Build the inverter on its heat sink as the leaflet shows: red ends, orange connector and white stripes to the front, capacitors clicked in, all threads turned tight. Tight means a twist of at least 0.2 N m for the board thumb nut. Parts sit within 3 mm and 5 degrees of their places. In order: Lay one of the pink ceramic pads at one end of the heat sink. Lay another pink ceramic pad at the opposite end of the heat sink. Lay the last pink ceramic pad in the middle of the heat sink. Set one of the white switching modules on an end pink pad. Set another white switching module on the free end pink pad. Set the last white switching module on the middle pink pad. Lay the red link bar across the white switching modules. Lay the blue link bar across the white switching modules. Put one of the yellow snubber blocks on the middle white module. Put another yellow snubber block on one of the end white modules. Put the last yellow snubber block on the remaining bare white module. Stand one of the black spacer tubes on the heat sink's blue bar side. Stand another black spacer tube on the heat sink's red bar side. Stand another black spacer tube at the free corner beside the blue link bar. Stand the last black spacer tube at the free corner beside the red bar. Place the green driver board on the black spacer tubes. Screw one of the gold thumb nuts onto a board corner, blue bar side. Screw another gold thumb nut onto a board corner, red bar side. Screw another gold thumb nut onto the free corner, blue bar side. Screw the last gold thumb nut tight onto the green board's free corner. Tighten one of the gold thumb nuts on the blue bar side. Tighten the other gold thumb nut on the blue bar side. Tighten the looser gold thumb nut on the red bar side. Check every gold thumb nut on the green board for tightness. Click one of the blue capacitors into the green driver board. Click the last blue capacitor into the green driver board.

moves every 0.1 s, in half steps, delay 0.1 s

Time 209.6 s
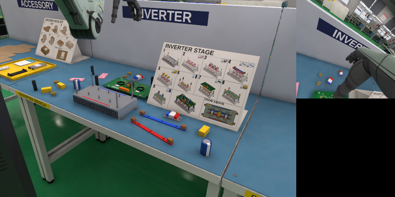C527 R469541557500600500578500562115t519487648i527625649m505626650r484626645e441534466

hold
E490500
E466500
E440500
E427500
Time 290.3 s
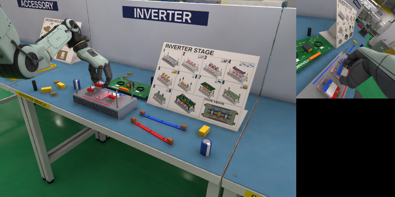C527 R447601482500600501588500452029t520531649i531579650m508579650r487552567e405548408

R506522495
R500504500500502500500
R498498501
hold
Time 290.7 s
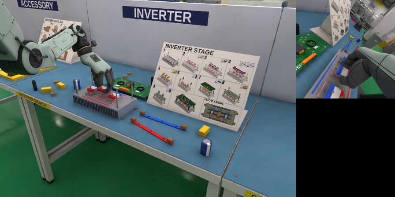C527 R449605482500600500584500446029t520531649i531579650m508579650r487552567e406548410

hold
R499500498499500498500t501515496i498490497
R499500498500502496500
R498498496499502494500
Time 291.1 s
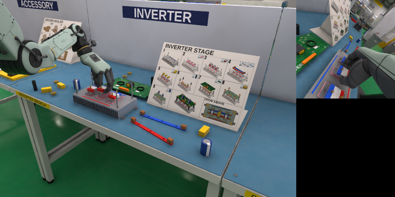C527 R449605481502600500584499445029t520531648i530578650m508579650r487552567e406548410

R498498496499500494500
R499504498
R500508500
R500508500
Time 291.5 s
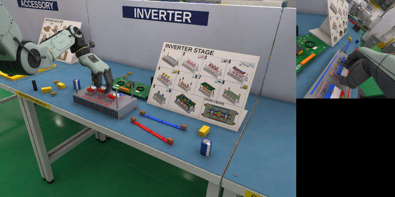C527 R448606481505600500584496445029t519531648i530578650m508579650r487552567e405548409

R500506500
R500508500
R500508500
R500508500
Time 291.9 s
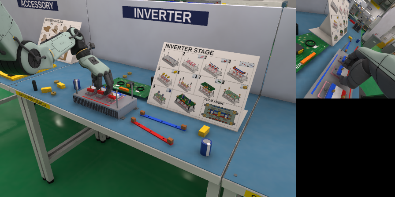C527 R448608481505600500584496445029t519531648i530578650m508579650r487552567e405548409

R500506500
R500504500
hold
hold
Rt501508499i500495499m500497499
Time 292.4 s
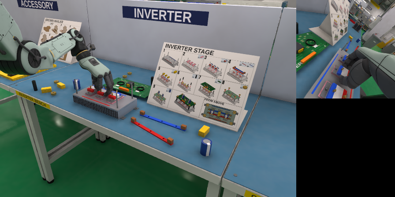C527 R448609481505600500584496445029t519531648i530578650m508579650r487552567e405548409

Rt499500500i500499500m500499500
Rt500499500i500501500m500501500
hold
Rt500500499i500501500m500501500
R500496500t500499500i500501500m500502500
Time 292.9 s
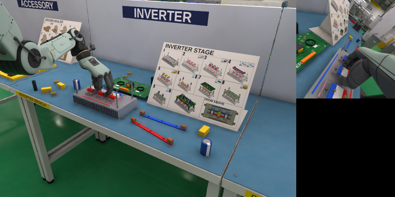C527 R448609481505600500584496445033t519529648i531580650m508580650r487552567e405548409

R502478499t500495500i500505500m500506500r500500501
R502458499i500506500m500507500r500498506
R500454500t500497500m500504500r500497508
R500460500t500501500r500497508
